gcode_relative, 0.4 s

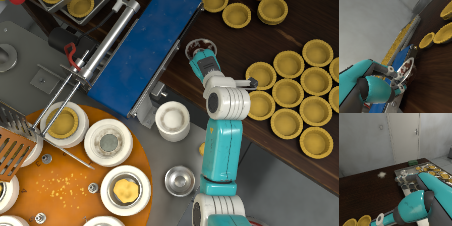R 394 -16 312, 55 67 -50, 76 -65 -3, 63, tips 10 -8 81, 14 69 82, 3 70 83, -8 70 80, -19 69 68. L 359 417 96, 26 31 -91, -57 -71 -41, 0, tips 10 -26 82, 16 -33 82, 5 -35 82, -7 -26 38, -14 -27 35. Camera 77 285 764, 21 20 -96, 52 -85 -6

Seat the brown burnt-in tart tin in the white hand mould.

T1 G91 G1 X-0.5 Y-0.1 Z0.2
T2 G91 G1 X-84.4 Y-11.7 Z-0.4 A0.8 B-0.8 C-0.7 S0.0
